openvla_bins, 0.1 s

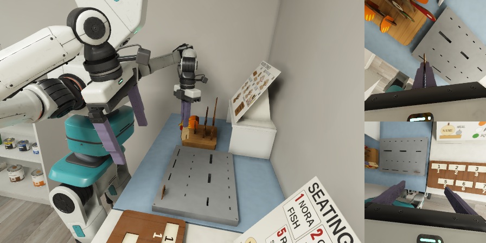R -124 42 526, 16 81 57, -22 59 -78, 128. L 12 10 964, -6 92 38, 61 33 -72, 4. Base. Camera 531, 7 -92 -39

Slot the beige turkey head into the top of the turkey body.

128 128 128 128 128 128 255 133 117 143 127 142 134 0 128 128 128
